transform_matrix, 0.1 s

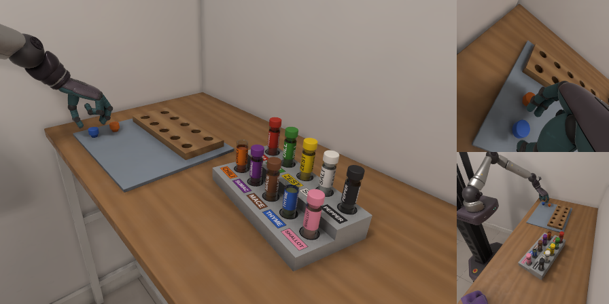R 436 461 59, 0 0 -100, 99 -10 0, 44, tips 15 17 125, 24 77 125, 7 77 125, -10 40 66, -21 39 59. Base. Camera 184 -438 435, 57 67 -48, 77 -64 2
matrix: 0.105 0.994 0.000 0.436 0.994 -0.105 -0.003 0.461 -0.003 0.000 -1.000 0.059; gripper: 0.044; thumb: 0.015 0.017 0.125; index: 0.024 0.077 0.125; middle: 0.007 0.077 0.125; ring: -0.010 0.040 0.066; little: -0.021 0.039 0.059
base: 0.000 0.000 0.000

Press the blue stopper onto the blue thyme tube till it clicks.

matrix: 0.105 0.994 0.000 0.436 0.994 -0.105 -0.004 0.461 -0.004 0.000 -1.000 0.059
